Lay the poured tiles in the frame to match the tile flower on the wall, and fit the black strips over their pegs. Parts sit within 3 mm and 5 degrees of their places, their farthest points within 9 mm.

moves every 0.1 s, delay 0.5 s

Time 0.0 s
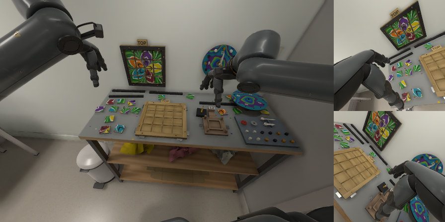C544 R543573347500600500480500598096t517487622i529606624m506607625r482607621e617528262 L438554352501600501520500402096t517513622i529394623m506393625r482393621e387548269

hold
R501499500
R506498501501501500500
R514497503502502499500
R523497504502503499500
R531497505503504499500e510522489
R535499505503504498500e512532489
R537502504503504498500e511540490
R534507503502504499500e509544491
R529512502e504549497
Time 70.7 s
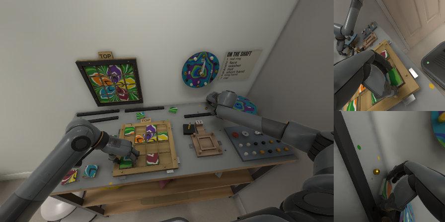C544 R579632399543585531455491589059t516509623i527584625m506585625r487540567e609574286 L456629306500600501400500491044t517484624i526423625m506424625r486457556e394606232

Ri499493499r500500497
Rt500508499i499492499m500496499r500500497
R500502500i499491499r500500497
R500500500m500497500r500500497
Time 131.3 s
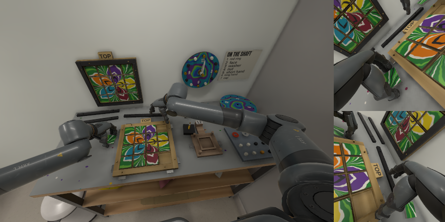C544 R492623367501600500429501570088t517496623i528598625m506603625r487540567e587577305 L429632337500600502490502400055t517490623i527417625m506418624r487460566e374567239

R551500512500515500500t500512500i499488500m500488500 Lt500501500i499505500m500500501
R552501512500515500500t500503500i500495500m500488500e524487482 L500500499t500499500i500501500m500501500
R552501511500515499500t500501500i500495500m500489500 L500498499t501494500i500502499m500502499r500500499
R553501511500516499500t500502500m500495500 L500494500t501489499i500503499m500504498r500500497
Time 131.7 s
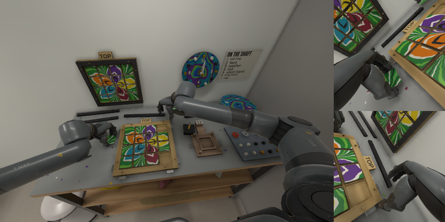C544 R506622370501600500440500580056t517512624i527582625m506587625r487540567e595576300 L429632337500600502490502400047t517486623i526422625m506423625r487460566e374567239

R552502511500516500500t500501500i500498500m500500499 L503488501t501488499i500505499m500505499
R549503511500514500500t500506499i500496499m500498499r500501499 L514482504500499500500r500500497
R544503510500513500500t500501500i500499500m500499500r500501500 L527478507500497500500i500506499m500506499r500500497e505501519
R537505508500511499500t500504499i500497500m500496500r500500499 L540481511500496500500e512509532
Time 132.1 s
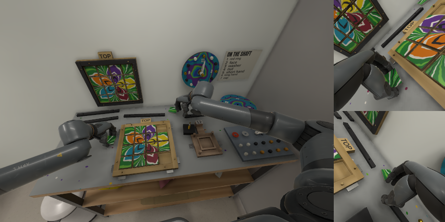C544 R529622374501600500459500591035t517521624i526572625m506573625r487540567e605571291 L429632336500600502491502400046t516487623i526424625m506424625r487460566e374567239

R528505506500508499500t500499500i500501500m500499500r500500501 L548487514500496500500r500500497e519517540
R518505504500505500500i500501500 L552492515499495500500e524520543
R509505502500503500500m500501500r500500501 L553495514500495500500t501489499r500499497
R504504501 L553497514500495500500
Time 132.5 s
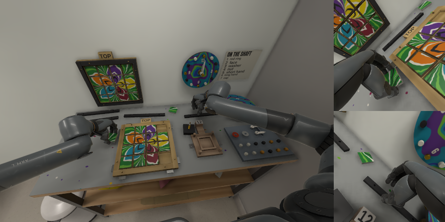C544 R550623379500600500480500598028t517525623i525569624m506570624r487541566e612567285 L435625338500600502493502400044t517485623i526424624m506424625r487460562e375566243

R501501500 L553499514500495500500
L553500514500495500500i500505500r500499498e541510538
L552501514500495500500e542506534
L547502512500496500500e541505529
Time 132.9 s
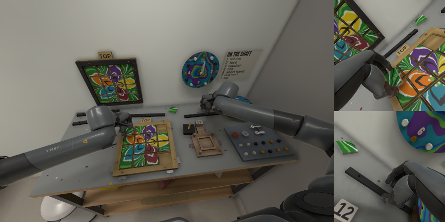C544 R558625380500600500489500599028t517525623i526569624m506569624r487540567e613566282 L454621343500600501499501400044t517485623i526424624m506425625r487460560e382572256

L539503510501497500500e535504521
L527504507501498500500
L515504504
L506503501500499499500
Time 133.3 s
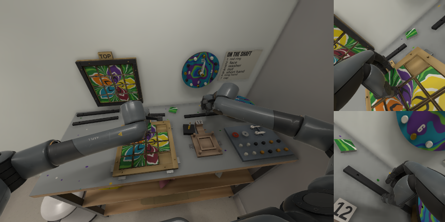C544 R559625380501600500489500599028t517525623i526569625m506570624r487540567e613567282 L480621350500600500508500400044t517485624i526424625m506425625r487458557e404579278

L502500500
hold
hold
L499507501500502500500
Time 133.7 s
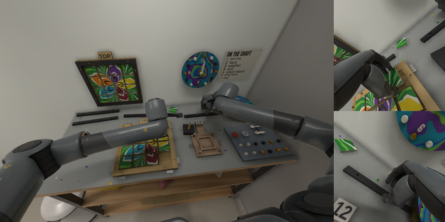C544 R559625380501600500489500599028t517525623i526569625m506570624r487540567e613566282 L493623353500600500511500401044t517485624i526424625m506425625r487458556e415581284

L499513502500504500500
L499511502
L500506501
hold
L500501499
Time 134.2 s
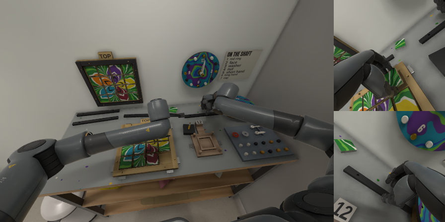C544 R559625380501600500489500599028t517525623i526569625m506570624r487540567e613566282 L494623353501600500511500401044t517485624i526424625m506425625r487458556e416581284

hold
hold
Lt500494500i500503500m500503500
Lt499500500i500501500m500501500
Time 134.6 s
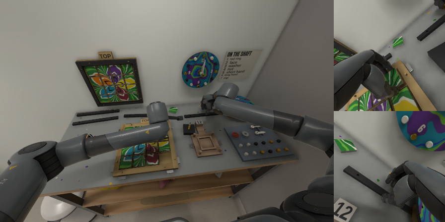C544 R559625380501600500489500599028t517525623i526569625m506570624r487540567e613566282 L493628354500600500508500400044t517485624i526424625m506425625r487458556e416582283

Lt500501500i500499500m500499500
Lt500502500i500498500m500498500
Lt500502500i500497500m500497500
L500500500t500503500i500496500m500497500
L500495501t501507500i501490500m500493500r500501504
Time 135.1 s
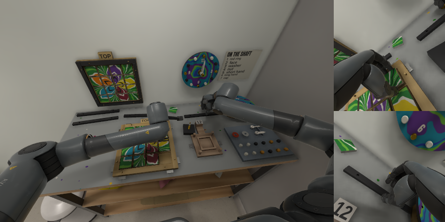C544 R559625381501600500489500599028t517525623i526569625m506570624r487540567e613566282 L493628354501600500508500400045t516486624i526424625m506424625r487458556e415582284

L502490503501501500500t501507500i501489500r500502506
L507487513501504500500t500503500i501490500r500501508
L513487525500508500500t500499500i500497500
L519490536500512500500i500502500r500500504e522483516
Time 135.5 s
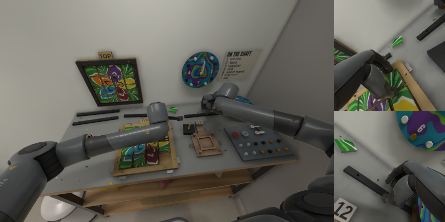C544 R559625381501600500489500599028t517525623i526569625m506570624r487540567e613566282 L493628354501600500508500400048t516487624i526423625m506422625r487458556e415582284

L523494544500514500500
L524498548501515500500
L524501547501515500500r500500501
L521503541501513500500
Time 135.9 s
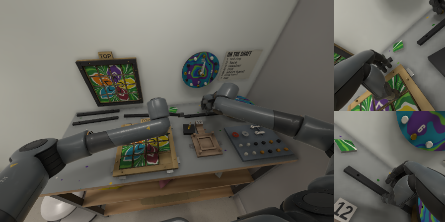C544 R559625381501600500489500599028t517525623i526569625m506570624r487540567e613566282 L496623360500600500502500400062t517493624i527412625m506416625r487460564e419579286

L517504533501510500500
L511506522502507499500
L506506512502504499500
L501504505
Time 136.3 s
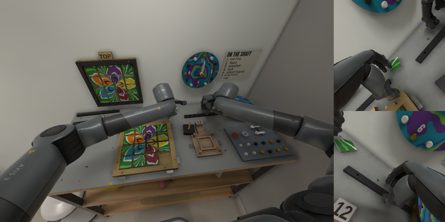C544 R559625380501600500489500599028t517525623i526569625m506570624r487540567e613567282 L505622376500600500483500401059t517491624i527415625m506416625r487460566e429574292

hold
hold
hold
L501509500
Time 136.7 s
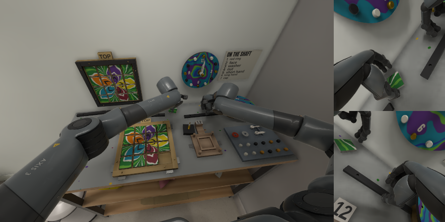C544 R559625380501600500489500599028t517525623i526569625m506570624r487540567e613567282 L512624389500600500470500405059t517491624i527415625m506416625r487460567e446570294

L501516500
L501517499501499500500
L500514500
L501510500
L500507499
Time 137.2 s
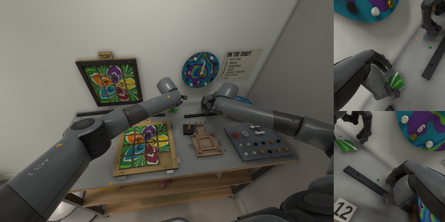C544 R559625380501600500489500599028t517525623i526569625m506570624r487540567e613567282 L512625390500600501469501405059t517491624i527415625m506416625r487460567e449571294

hold
hold
hold
Lt500498500i500502500m500503500
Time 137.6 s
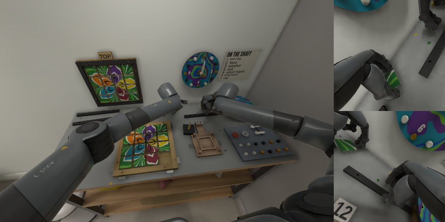C544 R559625380501600500489500599028t517525623i526569625m506570624r487540567e613567282 L512632390500600502470502405059t517491624i527415625m506416625r487460567e451574293

Lt500495500i500504500m500505500
Lm500505500
Li500504500m500505500
Lt500495500i500505500m500506500
Lm500506500
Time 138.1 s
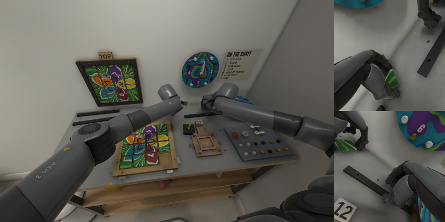C544 R559625381501600500489500599028t517525623i526569625m506570624r487540567e613567282 L513633389500600502470502405059t517491624i527415625m506416625r487460567e451574293

Lt501500500i500505500m500506500
Lt501500500i499506500m500506500
L500501501i499506500m500501500
L501499500i499506500m500500499
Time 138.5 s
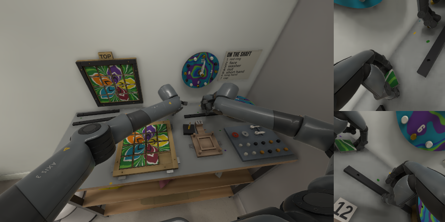C544 R559625381501600500489500599028t517525623i526569625m506570624r487540567e613567283 L513633389500600502470502405053t517490624i527420625m506422625r487460567e451574293

L501494498t500499500
L499488496500502500500t500494500i500502499m500504499
L497483485500506500500t500489500i500503499m500506499r500500497e471495503
L495480471500512500500t501486499i500505499m500507499e454496501
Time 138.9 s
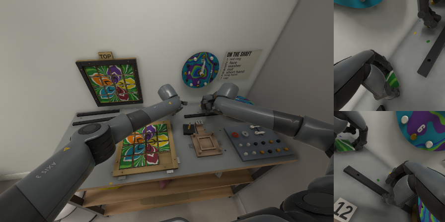C544 R559625381501600500489500599028t517525623i526569625m506570624r487540567e613567282 L513633389500600502470502405047t517490624i526427625m506428625r487460567e451574293

L492484459499516500500t501489499r500500497e449500496
L492489454499518500500t501488499i499509499m500506499r500500497e452503491
L493492452499519500500t501489499r500500497e456501489
L493495451498520500500i499509498r500500497
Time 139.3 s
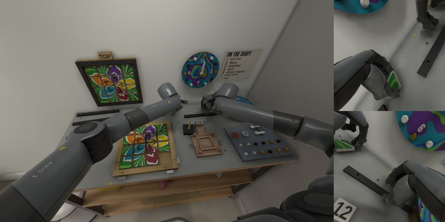C544 R559625380501600500489500599028t517525623i526569625m506570624r487540567e613567282 L512628386500600502466502406044t517489624i526427625m506430624r487460566e445573294

L492497452498520500500r500500497
L492497452499520500500
L493498452499520501500r500499497
L493499452499520501500
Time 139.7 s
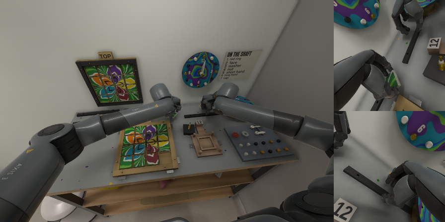C544 R559625380501600500489500599028t517525623i526569625m506570624r487540567e613566282 L509622368501600503443503418042t517488624i526428625m506431625r487460562e424573291

L493500452499520500500
L492501452498520500500r500499499e477493486
L492501452498520500500e479491487
L492501453499519500500e481491487
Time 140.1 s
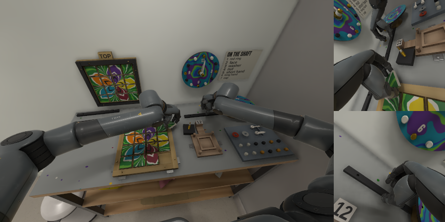C544 R559625380501600500489500599028t517525623i526569625m506570624r487540567e613566282 L506621347500600502422502438042t517488624i526428625m506432625r487459559e409573284

L493502456499518500500e484495487
L494503462499516500500e488497489
L496504472499511500500
L498504483499507501500
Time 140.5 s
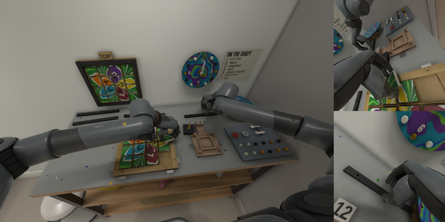C544 R559625380501600500489500599028t517525623i526569625m506570624r487540567e613566282 L503621327501600502407501463042t517488624i526428625m506432625r487458557e399571278

L499503492
L499501498500501500500
hold
L500499500
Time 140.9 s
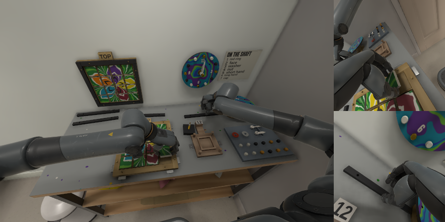C544 R559625381501600500489500599028t517525623i526569625m506570624r487540567e613567282 L500623312501600502401501483042t517488624i526428625m506432625r487458557e394570274

R500501500 L501501500
R500507500 L503506501499502500500
R499513501501500501500 L505512502499504500500
R499514501 L504510502
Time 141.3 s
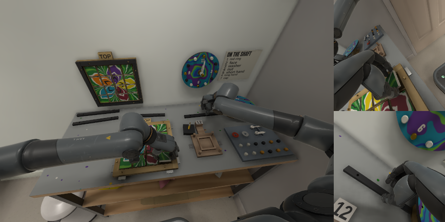C544 R559625380501600500489500599028t517525623i526569625m506570624r487540567e613567282 L499624309500600501401501488042t517488624i526428625m506432625r487458557e392570272

R500513500 L502506501
R500510500 Lt501488499i500502500m500505498r500499500
R500507500 Li500502500
R500504500
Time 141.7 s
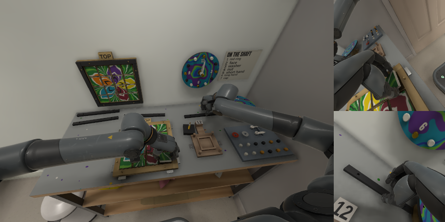C544 R559627381501600500489500599028t517525623i526569625m506570624r487540567e613567283 L500625309500600501401501490042t517488624i526428625m506432625r487458557e393570273

L501501500
Rt500499500 Lt500488499
hold
hold
